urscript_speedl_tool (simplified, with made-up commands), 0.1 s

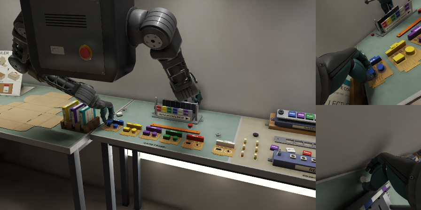R 192 603 1487, 0 100 0, 95 0 31, 37, tips 15 21 124, 24 72 125, 7 73 125, -10 40 66. L -248 612 1283, 6 99 12, -43 13 -89, 14, tips 16 -30 124, 24 -59 126, 7 -59 125, -10 -43 56. Base. Camera 650, 0 38 93, 100 0 0

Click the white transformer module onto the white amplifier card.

right: speedl(in_tool([0.008, 0.001, 0.095, -0.03, 0.03, 0.00]), a=5)
right: rq_move(179)
right: set_thumb([0.000, 0.019, 0.000])
right: set_index([0.000, -0.025, 0.000])
right: set_middle([0.000, -0.020, 0.000])
right: set_ring([0.000, 0.000, 0.000])
left: speedl(in_tool([-0.004, -0.013, 0.022, 0.00, -0.02, -0.13]), a=5)
left: rq_move(255)
left: set_thumb([0.000, 0.000, 0.000])
left: set_index([0.000, 0.000, 0.000])
left: set_middle([0.000, 0.000, 0.000])
left: set_ring([0.000, 0.000, 0.000])
set_base([0.000, 0.000, 0.00])
